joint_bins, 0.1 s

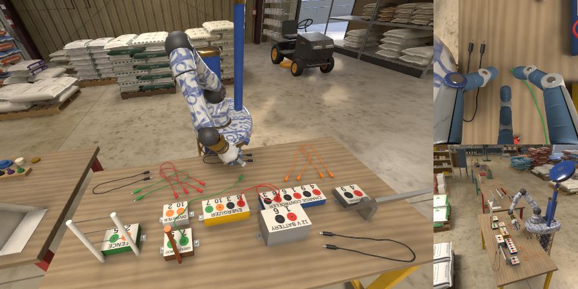R joints 42 37 36 123 11 49 18, 359 55 132, -28 53 -80, 74 -42 -54, 27, tips 0 -22 146, 18 11 147, -19 11 147. Torso joints 581. Base. Camera 997 -111 714, -80 9 -60, 15 99 -6

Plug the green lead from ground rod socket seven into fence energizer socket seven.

126 143 120 118 133 136 139 50 128 128 128 128 128 128 128 128 128 128 128 128 128
